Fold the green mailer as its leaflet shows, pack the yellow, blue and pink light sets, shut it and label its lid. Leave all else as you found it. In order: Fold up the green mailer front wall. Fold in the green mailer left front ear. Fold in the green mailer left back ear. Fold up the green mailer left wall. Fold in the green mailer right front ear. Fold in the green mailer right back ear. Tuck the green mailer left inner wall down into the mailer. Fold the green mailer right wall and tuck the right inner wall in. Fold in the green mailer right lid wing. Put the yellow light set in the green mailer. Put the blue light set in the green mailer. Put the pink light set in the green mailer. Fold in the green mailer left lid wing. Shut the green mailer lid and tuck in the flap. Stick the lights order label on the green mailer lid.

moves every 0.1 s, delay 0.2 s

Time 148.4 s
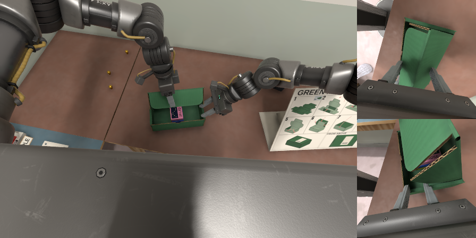C566 R524664334438578493489500599036e614580311 L493645340516598488489514598072e427551341

hold
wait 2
R500503499 L499511497508501501496e504502500
R504495499 L500519492517501502490e511507500
R513487500 L500524488522500503500e517512500
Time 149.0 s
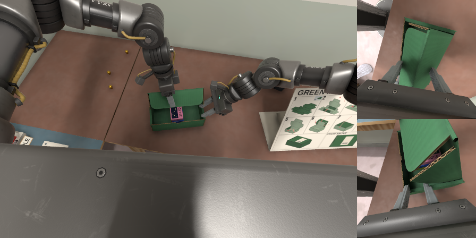C566 R524664334438578493489500599036e614580311 L493646340516598488489514598072e427551340

R523479504501500499500 L501525486521500503494
R530473509502500496500 L501523488519500502500
R528472514502500490500 L501521490516500502500
R512472524503500481500 L501519493513500501500
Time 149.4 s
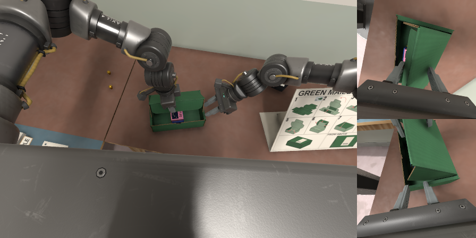C566 R529660333439579493489500599036e619576308 L493653336512598515489486598060e433554340

R495475529503500475500 L500517495510500501500
R487478528504500475500 L499512497
R489483521503500480500 L499507498500500500520
R494491511502500488500 L500504494493500499500
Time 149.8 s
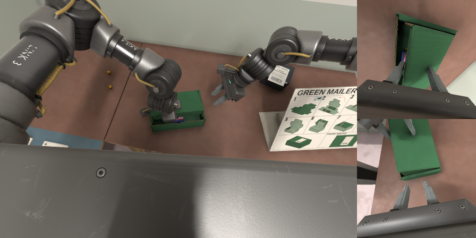C566 R535649342458591497489499599036e614562316 L493660333510593535490466594060e442562339

R499497504 L501504488488500499531
L502508487488500499500
L502513489492500499500
L501516492e497512498
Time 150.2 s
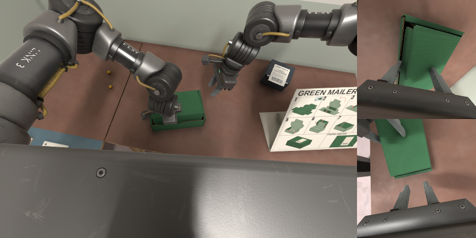C566 R533644347476597500489498599036e602555324 L494662330511595529490472595080e442564338

L500516495e498510499
L499513497499500500500
L500511498
L500507499
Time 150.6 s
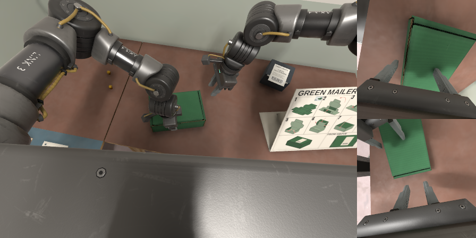C566 R533644347476597500489498599036e602555323 L494667327512597523489478597091e440567337

hold
hold
hold
hold
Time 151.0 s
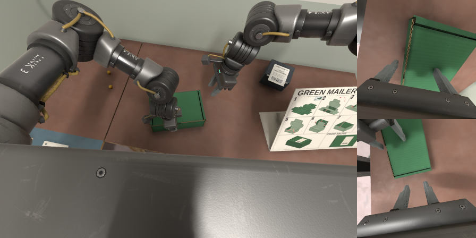C566 R533644347476597500489497599036e601555324 L494669327511596525489477597091e440569338

R499501501
R499501502
hold
hold
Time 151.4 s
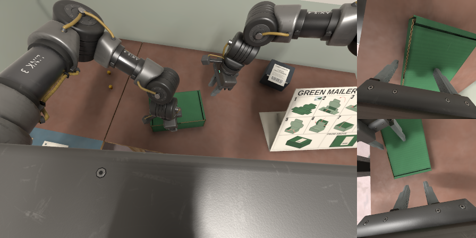C566 R533644347476597500489497599036e601555324 L494669327511596525489476597091e441569337

hold
R513501505501502500504 L500492499
R527503510501503499512e518495492 L497477500496500499490
R543504515502505499500 L485464505495500498500
R551504517503505498511 L471461509495500497466
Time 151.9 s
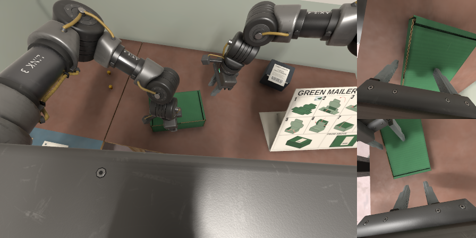C566 R534644348476597500489497599036e602555323 L494668327511596524489477597091e441568337

R557505519503506498500 L457467513494500495500e431469499
R557505520503507497507 L450475516493500495462e422475492
R558506521504508497500 L446481517492500495500e420480484
R558506521504508497508 L450483516492501495466e429485478
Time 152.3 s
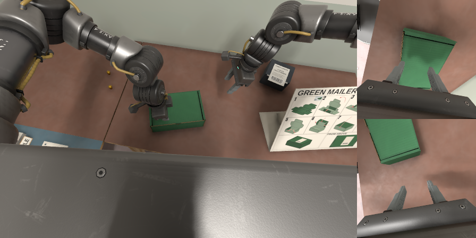C566 R553646355478597505496494600055e613554318 L484654330515597518489484598057e423556339

R561506521505510495500 L457484514494501495500e440486477
R561505520505513494507 L467487511495500496484
R560505520507517492500 L482493505
R561505521508520490507e509501493
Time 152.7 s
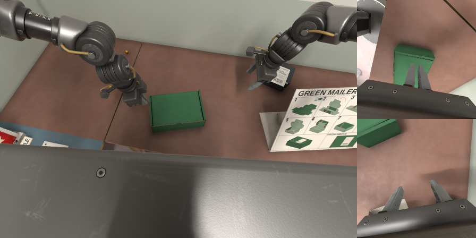C566 R578648363484598513508489599070e623553311 L464646336522597508489495599008e394549331

R561506522508522489500e506501494 L500500501
R557504521508522489504e501503499
R547504516507519490500
R534502511506514493500
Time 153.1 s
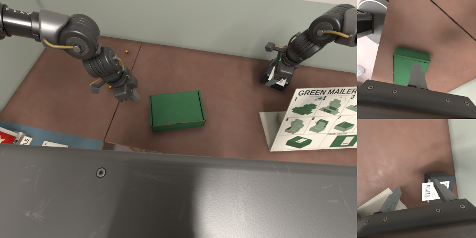C566 R602650372501597524531477592084e627554307 L459644338524597505488497599000e389547328

R518500506503508496500
R506500502501503498500
hold
hold
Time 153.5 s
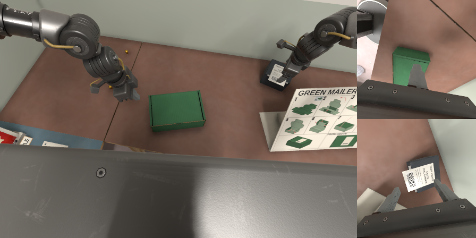C566 R617651376516594529547466582088e628556307 L459644338524597505488497599000e389547328

hold
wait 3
R499499499
hold
hold
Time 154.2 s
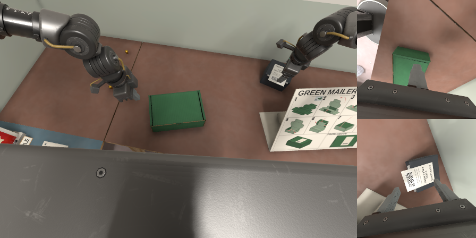C566 R617651377517594529547466582088e627556307 L459644338524597505488497599000e389547328

hold
R502511501
R503522503
R504529506
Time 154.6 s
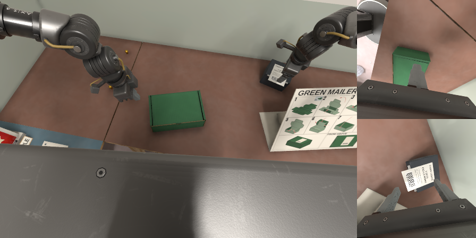C566 R617651377517594530547466582088e627555307 L459644338524597505488497599000e389547328

R505528509
R506527509
R505524508
R504511507
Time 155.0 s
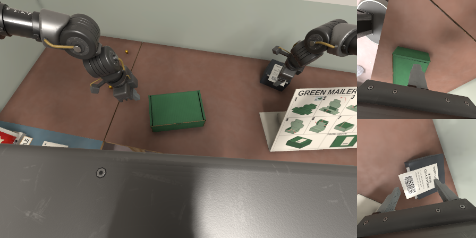C566 R619662379517594529547466582088e623562309 L459644338524597505488497599000e389547328

R502498505501500500495
R501488503
R500486499500500500476
R499488498
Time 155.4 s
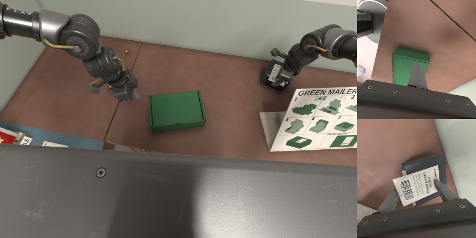C566 R620666381517594529547466582085e620567311 L459644338524597505488497599000e389547328

R498493495500500500470e505491499
R496496494
R496496493500500500463
R497497493
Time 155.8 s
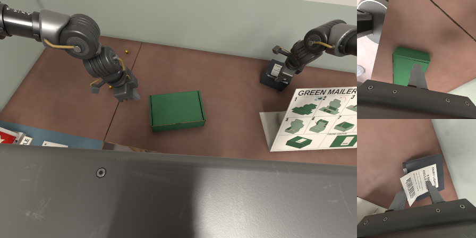C566 R620662380517594530547466582043e622563310 L459644338524597505488497599000e389547328

R498497495
hold
hold
hold
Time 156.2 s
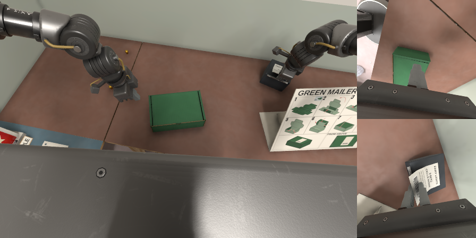C566 R619661378517594530547466582013e624562309 L459644338524597505488497599000e389547329

R499500500500500500487
hold
hold
hold
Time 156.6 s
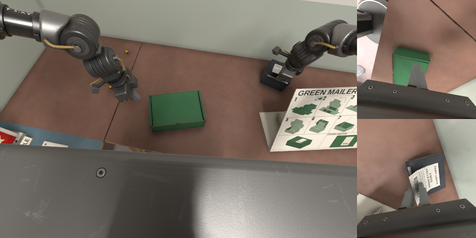C566 R619661378517594530547466581009e624562309 L459644338524597505488497599000e389547328

hold
hold
R501496501
R502489502
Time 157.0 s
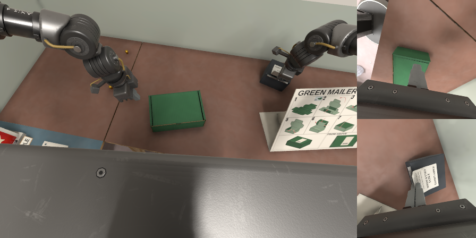C566 R618661378517594530547466582000e624562309 L459644338524597505488497599000e389547328

R503481504
R502477504
R502473504
R501470502
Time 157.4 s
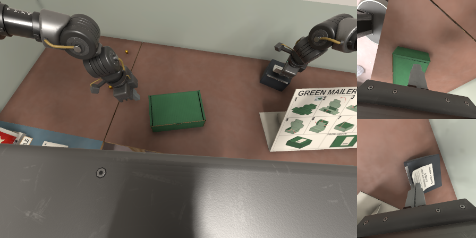C566 R619656379517594530547466582000e625559308 L459644338524597505488497599000e389547328

R500468500
R499471497
R499478497
R499489498
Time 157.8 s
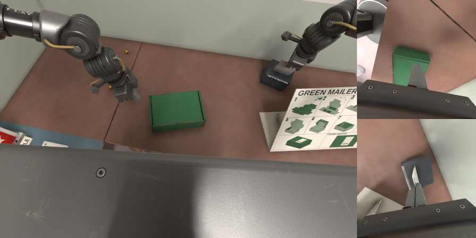C566 R619644380517594530547466582000e627553308 L459645338524597505488497599000e389547328

hold
hold
R500500501
hold
